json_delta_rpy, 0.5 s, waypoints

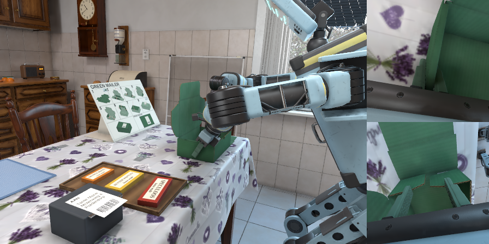R 504 -99 84, 1 0 -100, -100 5 -1, 63. L 515 145 26, 50 -3 -86, -5 -100 1, 10. Base. Camera 201 1069 394, 37 -90 -24, -92 -38 3

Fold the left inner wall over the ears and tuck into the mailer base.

{"right": {"position": {"x": -1.9, "y": -1.0, "z": 5.0}, "rotation": {"roll": -0.6, "pitch": 0.5, "yaw": 0.4}, "grip": 0.59}, "left": {"position": {"x": 2.6, "y": 3.1, "z": -21.9}, "rotation": {"roll": -0.4, "pitch": 0.2, "yaw": 0.1}, "grip": 0.06}, "base": {"forward": -0.1, "left": 0.0, "turn_left": 0.0}}
